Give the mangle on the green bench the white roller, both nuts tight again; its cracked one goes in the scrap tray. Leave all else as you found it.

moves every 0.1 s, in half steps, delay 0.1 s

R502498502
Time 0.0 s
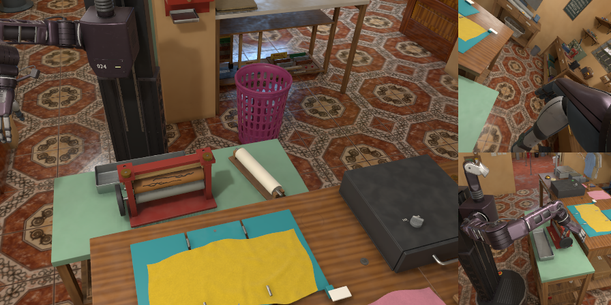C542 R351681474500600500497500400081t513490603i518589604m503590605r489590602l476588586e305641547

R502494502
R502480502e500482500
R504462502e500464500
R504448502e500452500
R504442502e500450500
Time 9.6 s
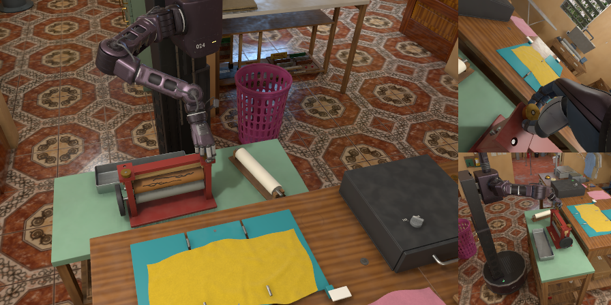C542 R487717489500600500539500408024t513521604i520557605m504558605r492533552l483533547e416648522

hold
Ri498488496r500500498l500500498
R502498502500480500500
R502498502500442500500r500500498l500501498
R500500504500416500500
R500498504500412500500
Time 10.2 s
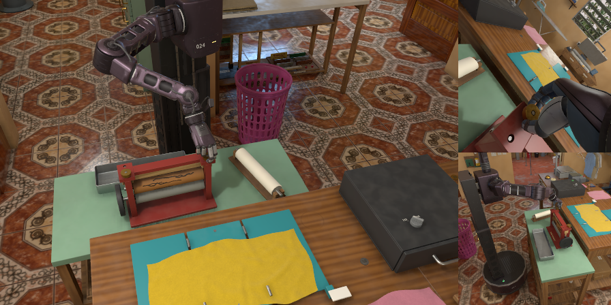C542 R487717489500600500566500425024t513521605i520557605m504558605r492533549l482534544e411648523

R502500504500420500500t502527490i498486496m501487495r500501499l500501499
R502500502500426500500t502529488i498484495m501485494e494512502
R502498502500428500500t503531486i498483494m500484493r500501499e494540500
R502498502500426500500t503531487r500501499
R502498504500416498500
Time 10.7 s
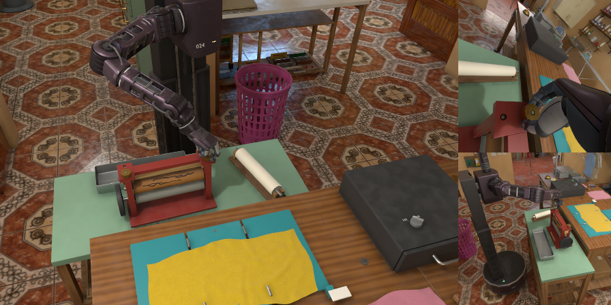C542 R487717488500600500598501479023t513522604i519557605m504557605r492534548l482535543e410652524

R504498504500406498500m500485494
R504498504500428498500
R504498504500464498500r499501499
hold
hold
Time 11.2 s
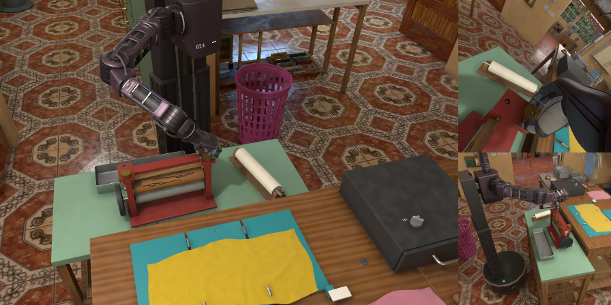C542 R487717488501600501597499525023t514521605i519557605m504556605r491535547l482535543e417657521

Rt501528489i499486496m500488495
Rt500512497i500494499m500495498
Rt500499500i500501500m500501500
Rt500497500i500503500m500503500
Rt500496500i499505500m500505500
Rt500490499i500511500m501511500r500499503l500499503
Rt499491499i500508500m501509500
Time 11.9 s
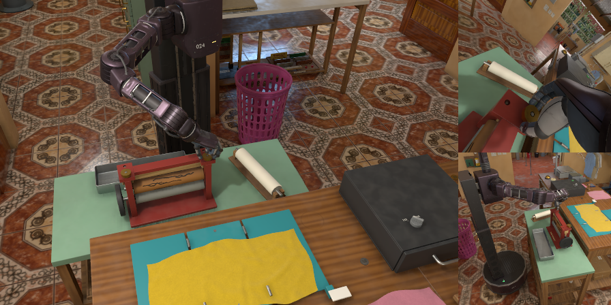C542 R488717489501600501597499525035t514515605i519563605m504562605r491535547l482535543e417657521

Rt499495500i501505500r501498504l500498505
Rt499500500r500499504
Rr500500503l500500502
R500498504498502500500r500500503l501500501
R500500502498530502500l501500501
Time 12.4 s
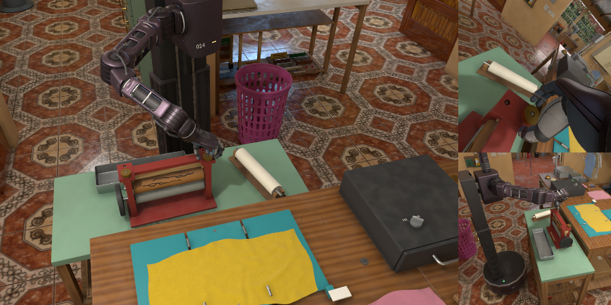C542 R488717489501600500597499525045t513510604i520567605m505568605r492534553l482533548e416657521

R500500502498566502500r500500502
R496498504500576500500l500500501
R488496506500548498500r500500501l500500501
R482498513500518498500
R481502535
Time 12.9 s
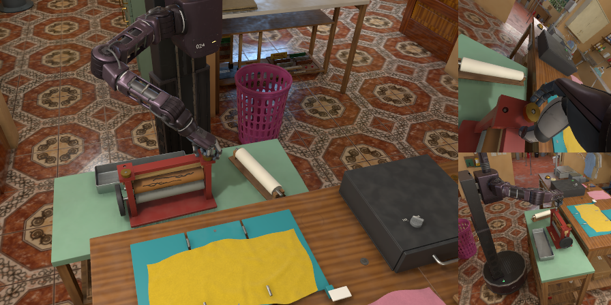C542 R485717489500600500599500484045t513511604i520567605m505568605r492534555l482533550e408654525

R477500549
R463500541m501496500e457494523
R451500517
R450500483m500491499
R463500453m499491499
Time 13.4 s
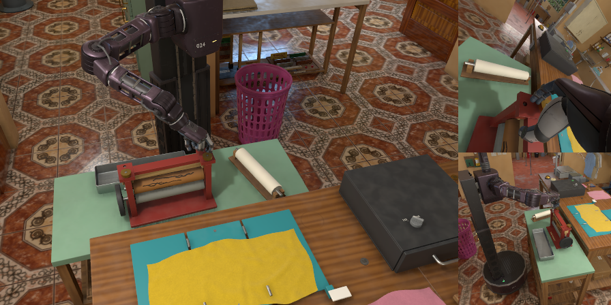C542 R477717495501600500599499484046t513511604i520567605m507570605r492534555l482533550e400654530

R486500434m498493499
R514504438
R539502463m499501500
R550498493m500504500
R553498526i501506500
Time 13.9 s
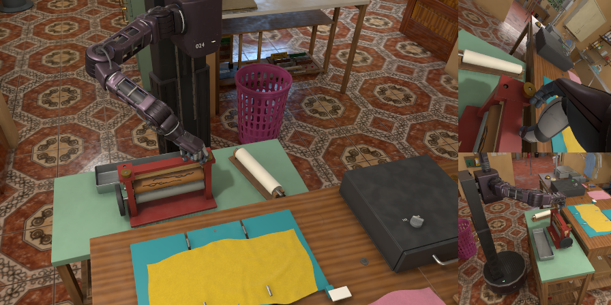C542 R479717483501600500599499483040t513511604i518561605m505565605r492534555l482533550e407654525

R543498551i502508500
R520498573i503509500
R488496572i503501500
R461496547i501499500m500498500
R450500513i500497500m500495500
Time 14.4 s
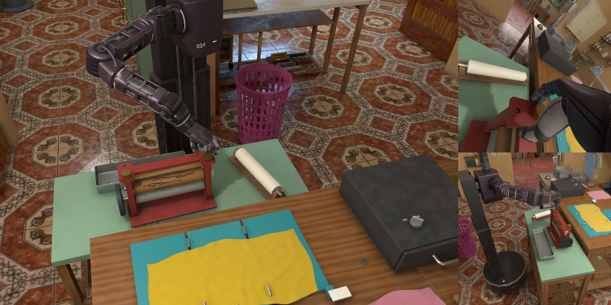C542 R482717496501600499599499484048t513511604i520571605m506571605r492534555l482533550e402654528

R453500479m499495500e478498511
R465500453e498498500
R488500436m498496500e522498485
R514504438m498500500
R539502461m499502500
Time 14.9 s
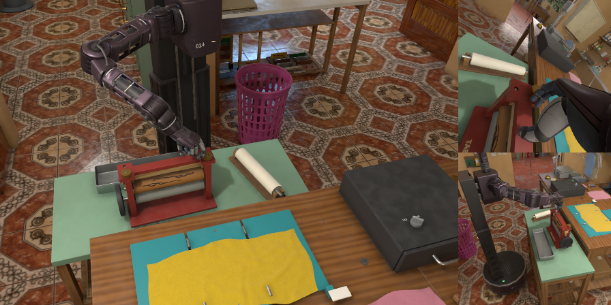C542 R475717486501600500599499484042t513511604i520564605m505565605r492534555l482533550e403653527

R550500491m500502500
R551500526i501506501
R541500551i502509501m501501500
R518498573i502508501
R488496570i502500500
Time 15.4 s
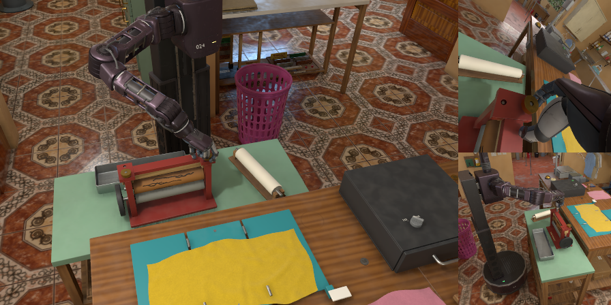C542 R485717490501600499599499484047t513511604i520571605m505570605r492534555l482533550e407653525

R463498545i501498500
R450500513i500497500
R453500479i500497500m499495500
R465500453m498495500
R490500438m498496500e522498485
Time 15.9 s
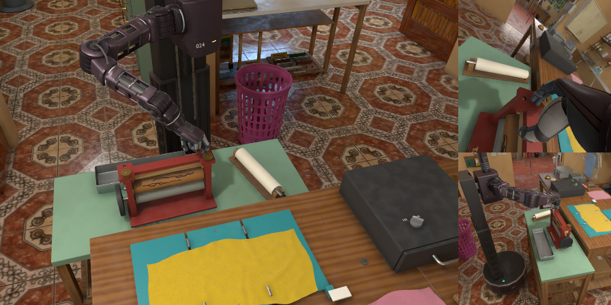C542 R475716492501600499599499484044t513511604i520568605m507565605r492534555l482533550e400653530

R516502440m498500500e539498475
R539502461m499501500e545498473
R550500489m500502500e539500481
R551500526i500507500e526494487
R540500553i502510500e504492498
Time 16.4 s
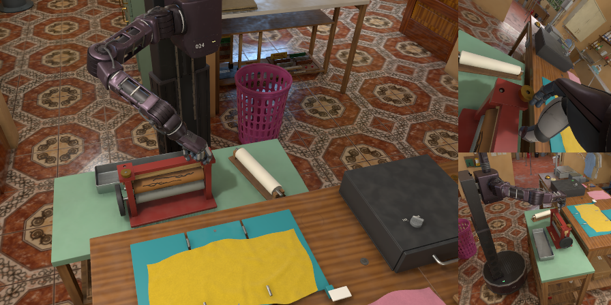C542 R481717484501600499599499483041t513511604i517562605m505567605r492534555l482533550e408653525

R518498575i502510500m500501500e484488510
R488496572i502502500e465494519
R463496547i501499501
R450500515i501497500m501494499
R451500479i501496500
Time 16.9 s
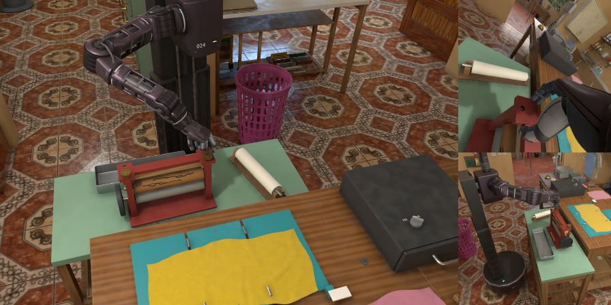C542 R479716496501600499599499484048t513511604i520570605m506571605r492534555l482533550e401652529

R465500453i500497500m499494500
R490500438m498496500
R516504440
R539502461m499501500
R550500491i500504500m500502500
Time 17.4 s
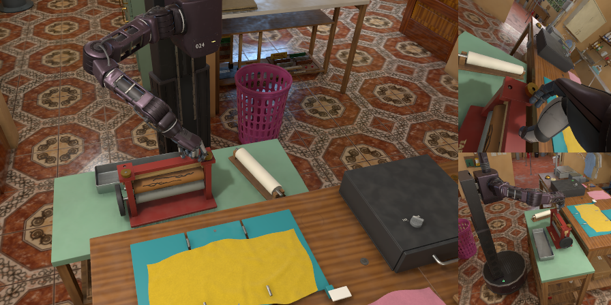C542 R477716484501600500599499484040t513511604i519562605m505565605r492534555l482533550e405653526

R551500526i500507500m500503500
R543500543i502510500
R527498543i503510500
Ri504503500
Ri501499500
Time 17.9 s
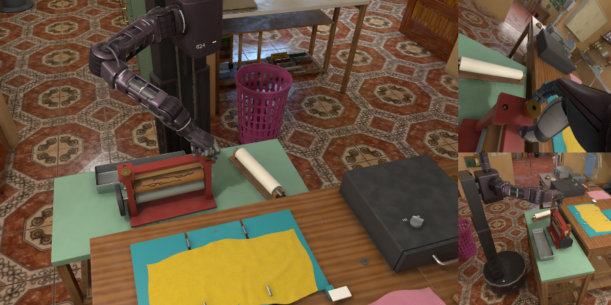C542 R485716489500600499599499484047t513511604i520571605m505568605r492534555l482533550e408652525

Ri500497500
Ri499496500m500498500
hold
R502498504
Rm500498500
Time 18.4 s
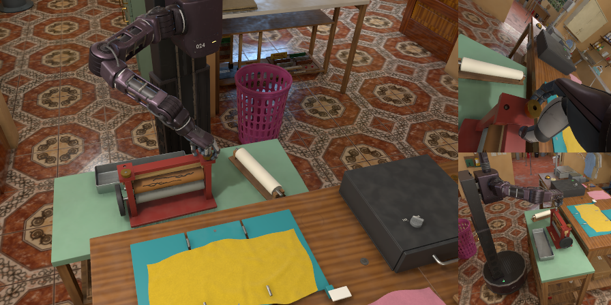C542 R485716489501600500599499484045t513511604i520568605m505568605r492534555l482533550e408652525

R498498510
R491498534e482490511
R481498549
R463500545m501495500
R451500517m501491499
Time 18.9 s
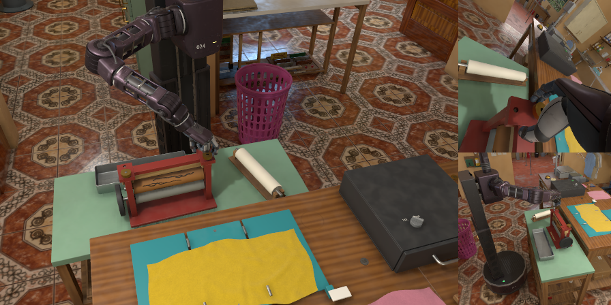C542 R482716495501600499599499484048t513511604i520568605m506574606r492534555l482533550e403651527

R451500481m500490499
R463500453m498491498
R488502438
R516502444m499499500
R539500465m500503501
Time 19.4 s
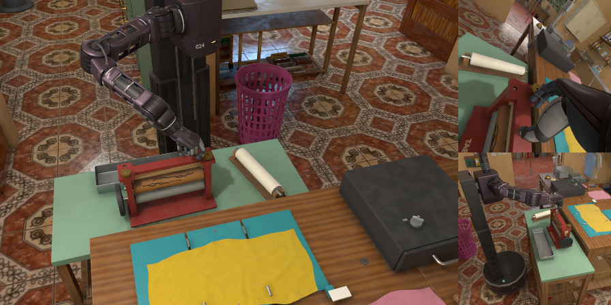C542 R475716485501600500599499484041t513511604i519566605m505563604r492534555l482533550e403652527

R550500493m500504501
R549498525i501503501
R543498541i502504501m500502500e512488494
R533498535e510486496
R524498515500500500500i501498500
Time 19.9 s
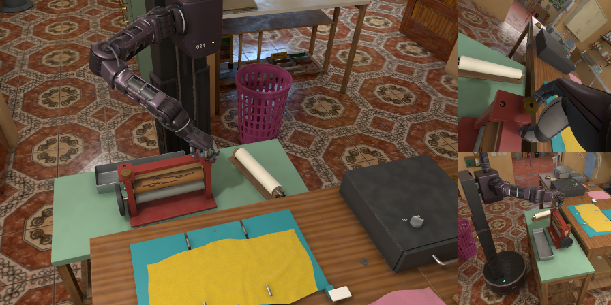C542 R486716488501600500599499484045t513511604i520569606m505567605r492534555l482533550e410650524

hold
hold
Ri499499500
Rt500505500i499495500m500495500
hold
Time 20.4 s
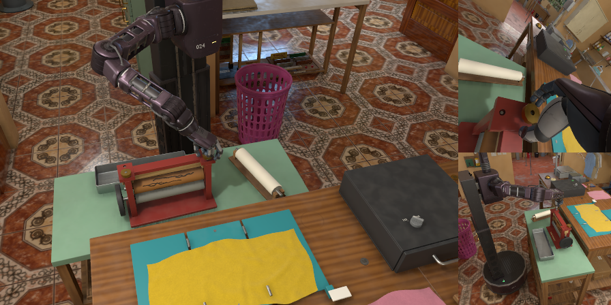C542 R487716488501600500599499484043t513511604i520567606m505567605r492534555l482533550e411650523

Rt500505500i500495500m500495500
Rt500504500i500494500m500495500
Rt500504500i500494500m500495500
Ri500494500m500495500
Rt500504500i500494500m500495500
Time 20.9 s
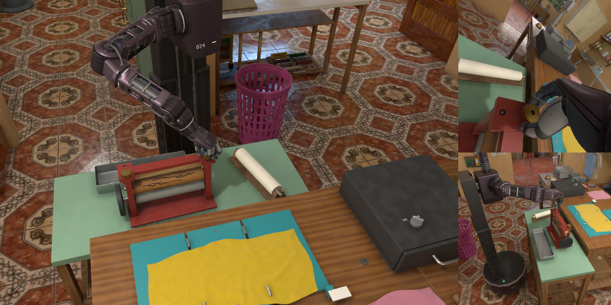C542 R487716488501600500599499484028t513518604i520559606m505559605r492534555l482533550e411650523

Rt500504500i500499499m500501500
Rt500502500i500497499m500499499
Rt501510498i499493498m500495498r500500499l500500499
Rt502518495i499488497m500489496r500500497l501500498
Rt502521493i498487496m500488496
